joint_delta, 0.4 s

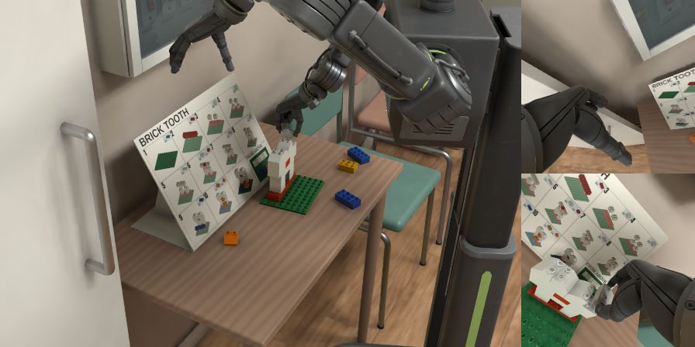R joints 67 86 -122 132 0 -57 108, 327 -348 157, 1 0 -100, 94 -33 0, 17, tips 12 18 104, 12 59 105, 5 36 56, -8 35 50, -18 34 46. L joints 138 28 -116 116 90 -68 86, 470 52 519, 0 0 -100, -100 0 0, 81, tips 13 10 103, 18 -89 104, 3 -90 105, -11 -90 102, -24 -88 86. Torso joints 812. Base. Camera 258 1225 1058, 7 -83 -55, -100 -9 0

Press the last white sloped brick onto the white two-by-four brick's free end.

R482484493479473506528485t500506499i501494499m500500501r500500500l500500500 L501500500502500499501500 B500500500
